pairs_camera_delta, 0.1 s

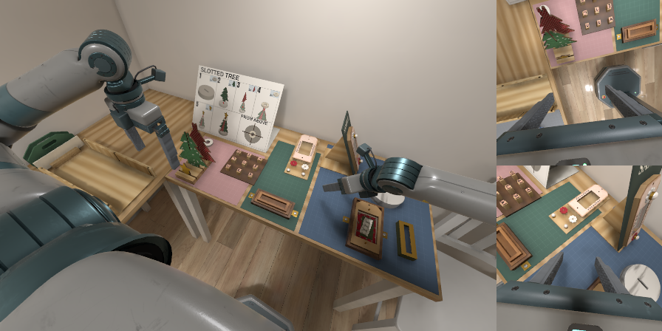R 316 70 705, -9 18 98, 97 -20 13, 79. L -257 -31 562, 0 65 76, 86 39 -33, 128. Base. Camera 670, 0 -65 -76

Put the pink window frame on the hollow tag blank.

R: position x=-40 y=-42 z=+36 rotation rx=+2.9 ry=+9.7 rz=+12.1 grip=+3 | L: position x=+0 y=+0 z=+0 | base forward=+0 left=+0 turn_left=+0.0
